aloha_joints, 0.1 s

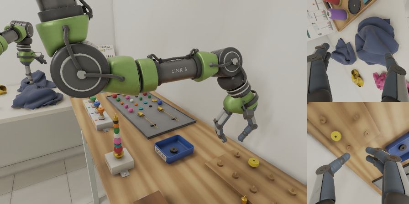R joints 46 3 91 -16 -58 -153, 388 -568 91, 0 2 -100, -36 93 2, 37, tips 0 -27 146, 12 26 146, -12 27 146. L joints 28 8 94 -6 -108 -8, 521 466 149, 49 27 -83, -80 -25 -55, 126, tips 0 75 145, 12 -74 147, -12 -74 147. Torso joints 812. Base. Camera -157 -542 419, 84 37 -40, 41 -91 1
[0.484, 0.147, 1.636, -0.110, -1.878, -0.142, 1.00, 0.000, 0.075, 0.145, 0.012, -0.074, 0.147, -0.012, -0.074, 0.147, 0.796, 0.051, 1.588, -0.287, -1.018, -2.665, 0.29, 0.000, -0.027, 0.146, 0.012, 0.026, 0.146, -0.012, 0.027, 0.146, 0.812, 0.000, 0.000, 0.000]

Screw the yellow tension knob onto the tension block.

[0.484, 0.147, 1.636, -0.111, -1.878, -0.142, 1.00, 0.000, 0.075, 0.145, 0.012, -0.074, 0.147, -0.012, -0.074, 0.147, 0.895, 0.143, 1.447, -0.278, -0.948, -2.695, 0.29, 0.000, -0.027, 0.146, 0.012, 0.026, 0.146, -0.012, 0.027, 0.146, 0.812, 0.000, 0.000, 0.000]
